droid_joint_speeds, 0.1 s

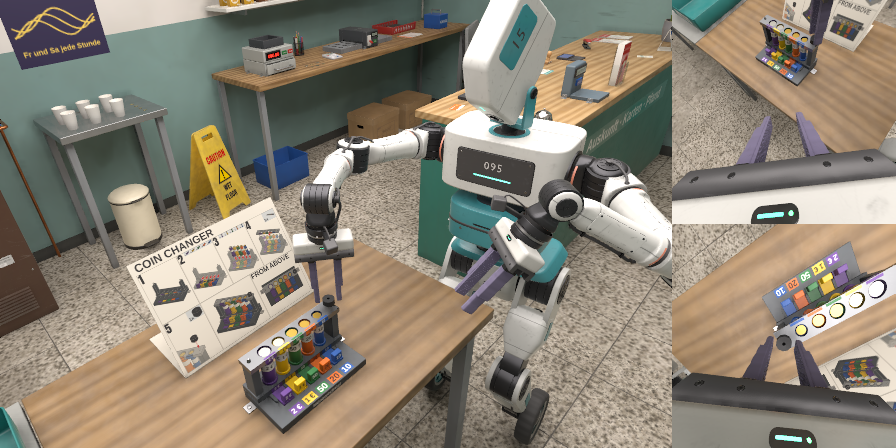R joints 100 14 -93 43 -83 97 -17, 618 -170 165, -1 -1 -100, 72 -69 0, 39. L joints 80 46 -54 106 -95 85 8, 528 128 245, 39 -43 -82, -75 -66 -1, 45. Torso joints 310. Base. Camera 1215 419 878, -63 -57 -53, -64 76 -6

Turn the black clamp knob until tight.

[-0.07, 0.01, -0.02, 0.06, -0.02, -0.08, 0.04, 0.69, -0.01, 0.01, 0.00, 0.00, 0.00, 0.00, -0.01, 0.65, 0.000, 0.000, 0.000, 0.00]
